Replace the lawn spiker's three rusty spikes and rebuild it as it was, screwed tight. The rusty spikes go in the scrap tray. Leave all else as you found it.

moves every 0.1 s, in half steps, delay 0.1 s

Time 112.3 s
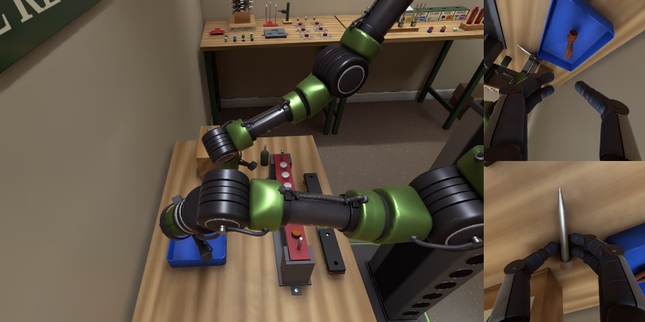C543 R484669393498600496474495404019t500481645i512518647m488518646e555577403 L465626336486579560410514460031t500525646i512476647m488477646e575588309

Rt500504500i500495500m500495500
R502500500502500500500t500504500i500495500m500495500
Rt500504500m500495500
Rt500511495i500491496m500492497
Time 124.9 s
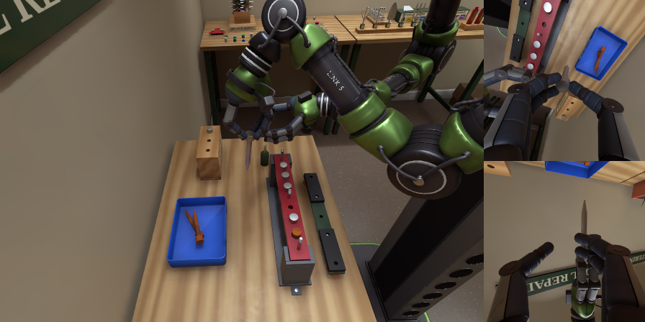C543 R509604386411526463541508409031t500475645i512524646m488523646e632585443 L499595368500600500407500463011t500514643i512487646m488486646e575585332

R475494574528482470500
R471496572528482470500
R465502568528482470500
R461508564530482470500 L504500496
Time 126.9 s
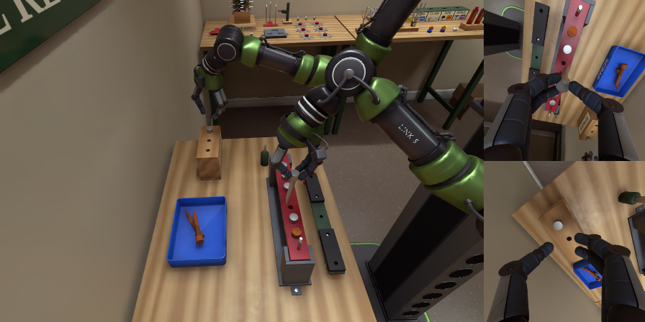C543 R467624436495600495591502458031t500475645i512524646m488523646e572587423 L524611352500600500402500480011t500514643i512487646m488486646e604593310

R488506512508496492500
L504498498
hold
hold
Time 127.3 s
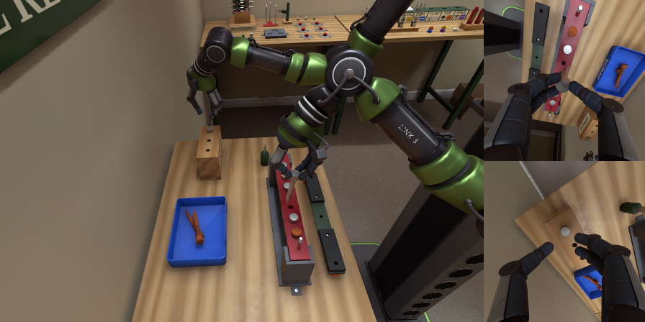C543 R464626438500600500592500460031t500475645i512524646m488523646e566584423 L524611352500600500402500480011t500514643i512487646m488486646e604593310

hold
L500500498502500496500
L500502498502500490500
L502502496502500486500
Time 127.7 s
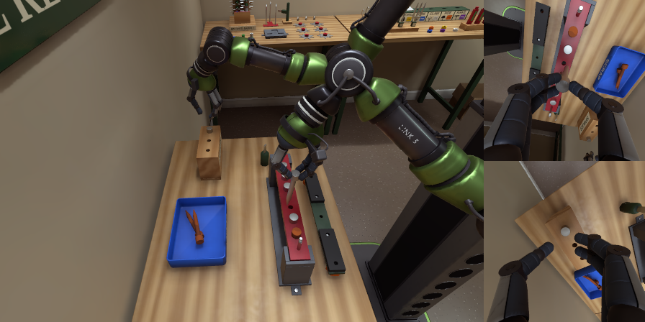C543 R464626438500600500592500460031t500475645i512524646m488523646e565584423 L524611352501600500402502480011t500514643i512487646m488486646e604593310

L502504498502500486500
L502516498i500515493
L502532498
L502548498
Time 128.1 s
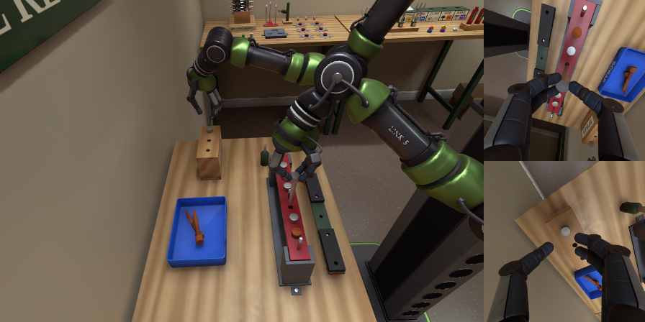C543 R464626438500600500592500460031t500475645i512524646m488523646e566584423 L524613352509600501402509480011t500514643i512487646m488486646e602592312

L504562498
L504578498
L502588498
L502582500
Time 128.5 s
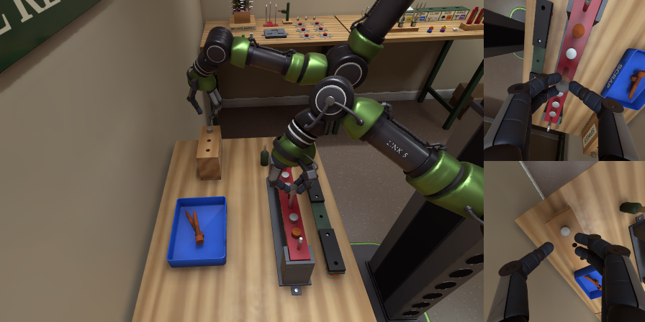C543 R464626438500600500592500460031t500475645i512524646m488523646e566584423 L524625352509600501402509480011t500514643i512487646m488486646e605593310

L502568500
L502550500
L504536498
L502520498
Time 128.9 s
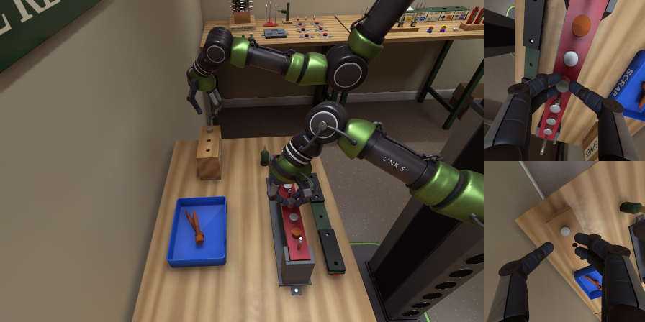C543 R464626438500600500592500460031t500475645i512524646m488523646e566584423 L524636352509600501402509480011t500514643i512487646m488486646e608593308

hold
L502500500
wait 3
L502500500500502500500t500488495i500512495m500511496
Lt500496499i500504499m500504499
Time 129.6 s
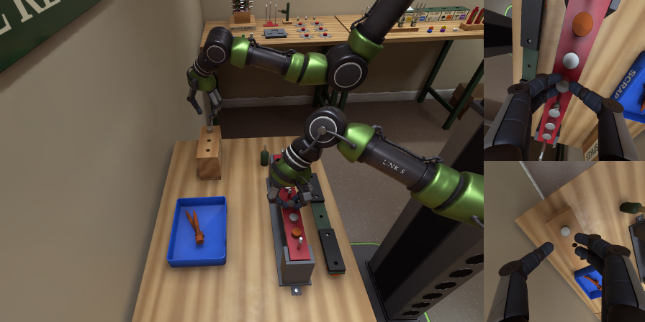C543 R464626438500600500592500460031t500475645i512524646m488523646e566584423 L524639352509600501402509480011t500514643i512487646m488486646e608592308

Lt500501500i500499500m500499500
L502496498500498500500t500502500i500498500m500498500
L500478498t500503500i500497500m500497500
L498454494t500504500i500496500m500496500
